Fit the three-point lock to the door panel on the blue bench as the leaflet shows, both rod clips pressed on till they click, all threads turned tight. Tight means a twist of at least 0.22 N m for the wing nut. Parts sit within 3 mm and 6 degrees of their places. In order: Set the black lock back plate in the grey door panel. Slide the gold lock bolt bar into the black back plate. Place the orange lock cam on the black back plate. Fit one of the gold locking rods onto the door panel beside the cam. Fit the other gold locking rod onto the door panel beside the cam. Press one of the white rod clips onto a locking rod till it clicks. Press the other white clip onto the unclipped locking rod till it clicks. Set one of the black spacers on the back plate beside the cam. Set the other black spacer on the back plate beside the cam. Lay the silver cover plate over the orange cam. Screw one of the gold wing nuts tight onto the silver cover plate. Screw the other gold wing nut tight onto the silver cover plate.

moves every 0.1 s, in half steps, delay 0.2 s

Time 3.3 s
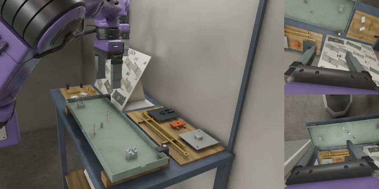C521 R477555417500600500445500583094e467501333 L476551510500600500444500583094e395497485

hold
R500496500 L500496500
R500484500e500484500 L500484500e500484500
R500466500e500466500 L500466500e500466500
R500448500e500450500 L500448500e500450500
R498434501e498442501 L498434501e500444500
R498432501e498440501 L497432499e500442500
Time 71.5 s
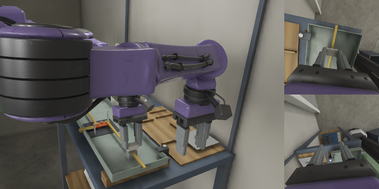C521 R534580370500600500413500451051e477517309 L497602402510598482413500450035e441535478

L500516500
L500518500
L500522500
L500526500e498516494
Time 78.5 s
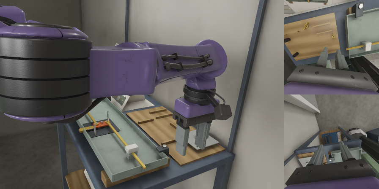C521 R534580370500600500413500451051e477517309 L421593530503600496516495401027e337526536

L400530640506460504500
L408544627506464504500
L426546599505472502500
L446540571503480503500
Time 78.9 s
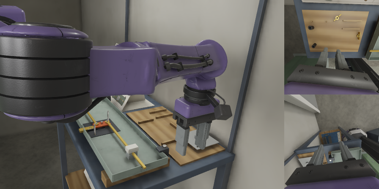C521 R534580370500600500413500451051e477517309 L406594552501600498537498407027e326528529

L467526541
L484514520
hold
L497502503
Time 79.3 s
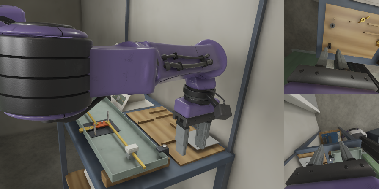C521 R534580370500600500413500451051e477517309 L396601565500600499549499413027e323529527

hold
hold
hold
L500512500
L498526501
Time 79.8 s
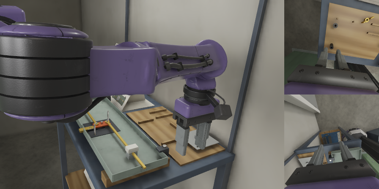C521 R534580370500600500413500451051e477517309 L395602566500600500549500413027e323529527

L497548499
L496564499
L496562499
L498552501
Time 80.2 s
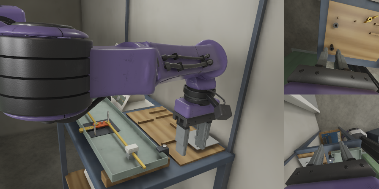C521 R534580370500600500413500451051e477516309 L395606566500600500549500413027e324529528

L498532501502498499500
hold
L500506500
L500502500500500500473
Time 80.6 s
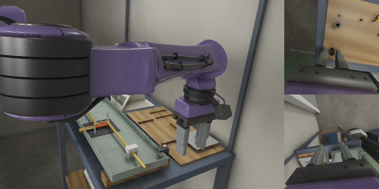C521 R534580370500600500413500451051e477517309 L395614566500600500550500413027e326529529

hold
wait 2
L500498500
L500484500
L501464497
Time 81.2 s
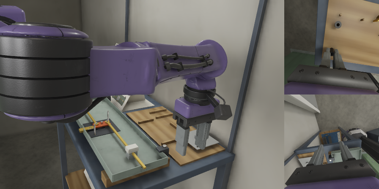C521 R534580370500600500413500451051e477517309 L395614566500600500550500413014e326529529

L506440492
L513428481
L528438459
L547460433
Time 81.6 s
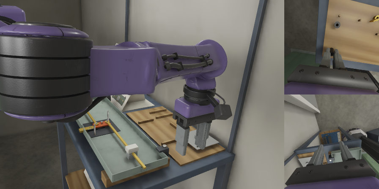C521 R534580370500600500413500451051e477516309 L395610566500600500550500413014e325529528

L565480406
L579490384
L587490371
L591490365
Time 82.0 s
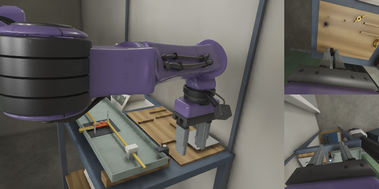C521 R534580370500600500413500451051e477516309 L401602557500600501550501413014e325528528

L591488365
L591486365
L591486365
L591484365
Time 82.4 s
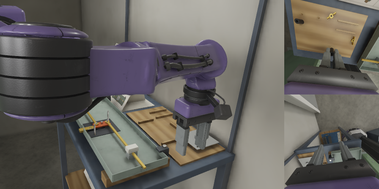C521 R534580370500600500413500451051e477516309 L415601537499600501550501413014e334527535

L591484363
L591484363e653480528
L591486363
L593486363
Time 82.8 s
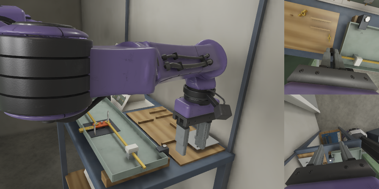C521 R534580370500600500413500451051e477516309 L430598516499600501550501413014e353523542

L593486363
L593486363e670480465
L593488363e663486451
L593490365e657488434
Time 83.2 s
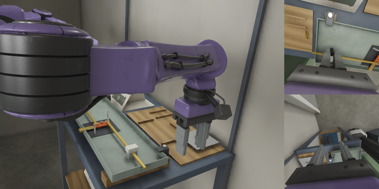C521 R534580370500600500413500451051e477516309 L444596495499600501550501413014e380520543

L589492370e645494423
L583494379e622496425
L566494403e592498435
L548498431e565504448
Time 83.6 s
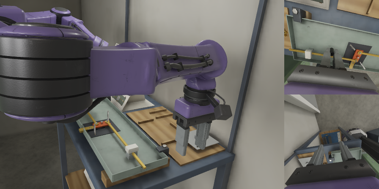C521 R534580370500600500413500451051e477517309 L457595477499600501550501413014e406517534

L528498459
hold
hold
hold
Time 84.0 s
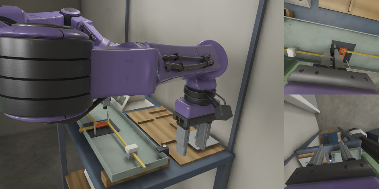C521 R535580370500600500413500451051e477516309 L467594461499600501550501413014e418517525

hold
hold
hold
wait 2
L503500501
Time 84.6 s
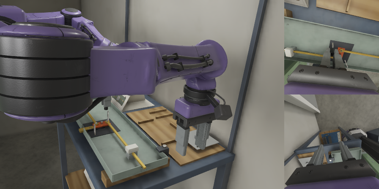C521 R534580370500600500413500451051e477516309 L468594460500600500550500413014e419518524

L506504500
L511506501
L511506501
L508504499
L504504499
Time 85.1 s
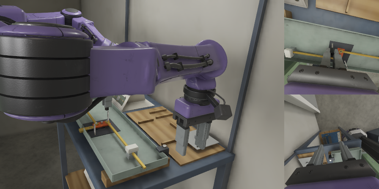C521 R534580370500600500413500451051e477516309 L469594460499600500550501413014e419518524

L502506499501500497500
L500510500
L500514500
L500516500500500500500
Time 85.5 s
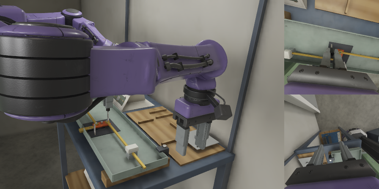C521 R534580370500600500413500451051e477516309 L470595460500600501550500413014e420518524

L500516500
L500516500
L500514500
L500514500
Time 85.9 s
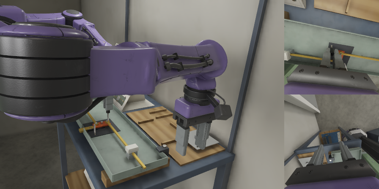C521 R534580370500600500413500451051e477516309 L470598460500600501550501413014e420519523

L498516501
L498516501
L498516501
L500516500
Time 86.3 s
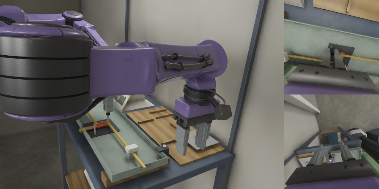C521 R534580370500600500413500451051e477516309 L470600460500600501550500413014e421520523

L500516500
L500516500
L500514500
L500514500e502514499
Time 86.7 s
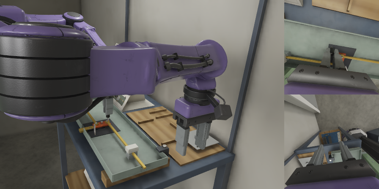C521 R534580370500600500413500451051e477516309 L470603460500600501550501413014e421522523

L500514500e501516497
L500516500
L500516500
hold
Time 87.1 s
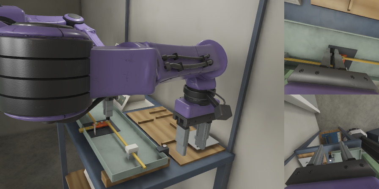C521 R534580370500600500413500451051e477517309 L470605460500600501550501413014e421524523

hold
hold
L500502500500500500512
hold
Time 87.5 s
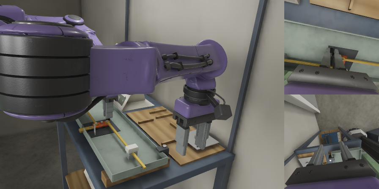C521 R534580370500600500413500451051e477516309 L470607460500600501550500413014e421525523

L501498502
L498482501
L498464501
L500448500
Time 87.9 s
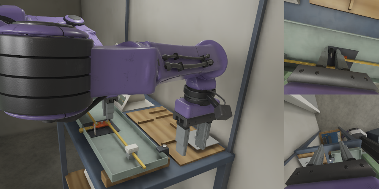C521 R534580370500600500413500451051e477516309 L470607460500600501550501413026e421525523

L499442503e492472507
L492456513e484476514
L484474533e472488524
L468488566e444492547
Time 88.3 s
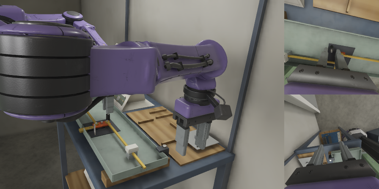C521 R534580370500600500413500451051e477516309 L470600460500600501550500413026e420521523

L453496598e414498565
L438498629e383502578
L429500645e360506579
L422500656e346508569
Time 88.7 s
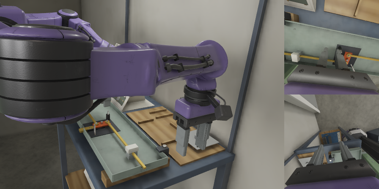C521 R535580370500600500413500451051e477517309 L465597471501600501550500413026e413519530

L421502658e338510557
Re500504500 L419502659e336512541
L419502659e340514525
L420502661501502502500
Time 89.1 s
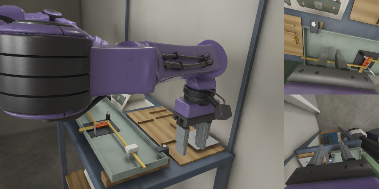C521 R534580370500600500413500451051e477516309 L453597495501600500550500413026e390520541

L420500661
L420502662
L420502662
L420502661
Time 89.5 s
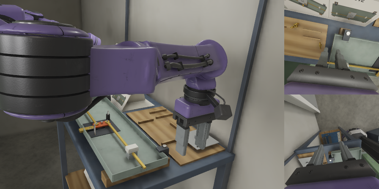C521 R534580370500600500413500451051e477516309 L441597520501600500549500413026e365522544

L420500661
L420500661
L420502661
L423512653
